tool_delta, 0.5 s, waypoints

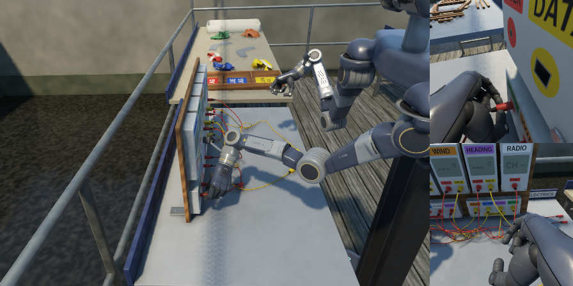R 283 565 1305, -26 79 -56, -93 -3 38, 15, tips 17 26 106, 17 68 108, 6 43 74, -10 40 66, -22 39 60. L -60 743 830, -53 85 -5, -3 4 100, 1, tips 15 -36 106, 18 -58 109, 6 -45 63, -10 -43 56, -22 -42 51. Base. Camera 809, -2 53 85, 100 3 0

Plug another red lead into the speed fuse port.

R500501500t500500501i500500500m500500500r500500500l501501499 L495498458500500500511t501508500i499491499m500501506r500500503l501503503 B500500500
